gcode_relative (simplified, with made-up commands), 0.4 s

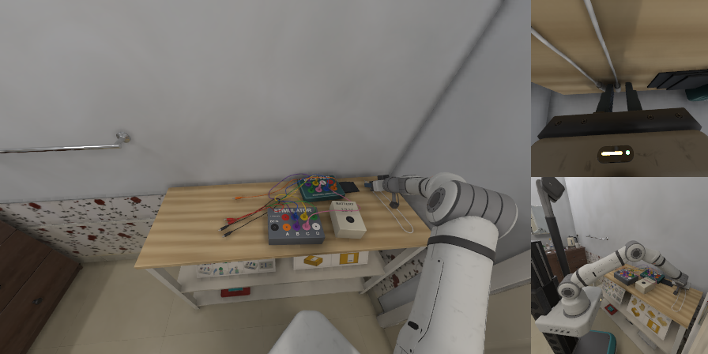R 798 295 18, 40 58 -71, -83 57 0, 20. Base. Head 46 43. Camera -19 209 663, 51 53 -68, 72 -69 0

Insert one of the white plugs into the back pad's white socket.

G91 G1 X7.0 Y9.0 Z-1.2
